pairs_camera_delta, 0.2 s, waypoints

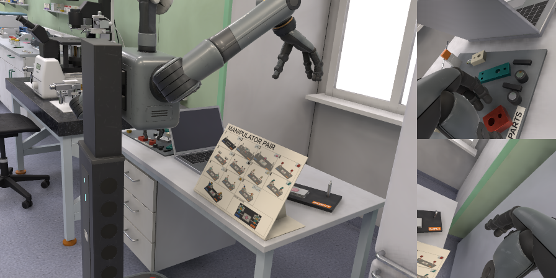R 250 -186 1218, -7 95 31, 95 -3 30, 96, tips 17 -13 122, 29 106 123, 6 107 125, -18 107 121. L -286 -13 2135, -8 95 31, -99 -5 -9, 45, tips 17 -16 124, 26 -78 125, 6 -77 125, -13 -40 67. Base. Camera 715, 7 -95 -31

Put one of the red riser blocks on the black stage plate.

R: position x=+0 y=+0 z=+0 thumb thumb_x=+0 thumb_y=+0 thumb_z=+0 index index_x=+0 index_y=+0 index_z=+0 middle middle_x=+0 middle_y=+0 middle_z=+0 ring ring_x=+0 ring_y=+0 ring_z=+0 | L: position x=-1 y=+15 z=+4 grip=-8 thumb thumb_x=+0 thumb_y=-6 thumb_z=+0 index index_x=-1 index_y=+5 index_z=+0 middle middle_x=+0 middle_y=+6 middle_z=+0 ring ring_x=+0 ring_y=+0 ring_z=+0 | base forward=+0 left=+0 turn_left=+0.0
